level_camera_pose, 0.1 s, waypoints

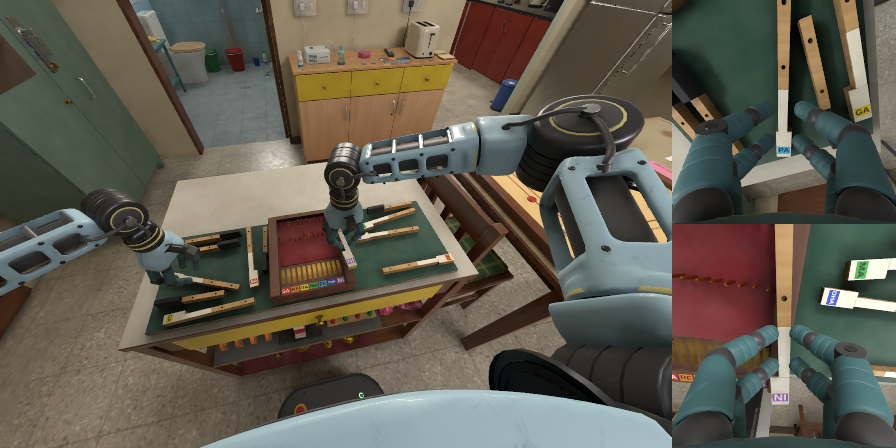R 19 474 337, 1 100 -1, 94 -1 33, 9, tips 19 -12 131, 19 13 131, -19 13 131, -19 -13 131. L -371 503 255, 0 100 0, -16 0 -99, 18, tips 19 17 131, 19 -17 131, -19 -17 131, -19 17 131. Base. Camera 1375, 0 78 63, 100 0 0
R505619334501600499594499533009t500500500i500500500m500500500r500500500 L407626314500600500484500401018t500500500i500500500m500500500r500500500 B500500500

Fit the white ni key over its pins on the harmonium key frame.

R500619334500600500597500522000t500502499i500496499m500497499r500503499 Li500500501m500500501r500500501 B501499500
